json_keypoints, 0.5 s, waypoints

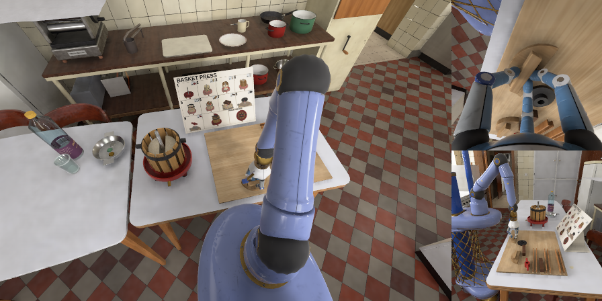R 368 -91 43, 0 1 -100, 100 -1 0, 15, tips 0 -21 147, 10 8 145, -9 8 145. Base. Head -13 54. Camera 11 135 833, 57 -13 -81, -22 -97 0
{"arm": {"points": [367.5, -91.5, 162.9, 350.5, -90.6, 42.8, 385.3, -90.9, 43.0], "thumb": [0.0, -21.3, 146.5], "index": [9.6, 8.0, 144.8], "middle": [-9.5, 8.1, 145.4]}, "base": [0.0, 0.0, 0.000], "head": [-0.225, 0.948]}

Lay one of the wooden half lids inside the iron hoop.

{"arm": {"points": [368.0, -90.0, 185.8, 358.6, -89.9, 65.8, 378.6, -89.9, 65.9], "thumb": [0.0, -6.9, 140.6], "index": [-1.9, -1.3, 137.5], "middle": [2.2, -1.7, 137.6]}, "base": [-0.4, 0.1, 0.000]}
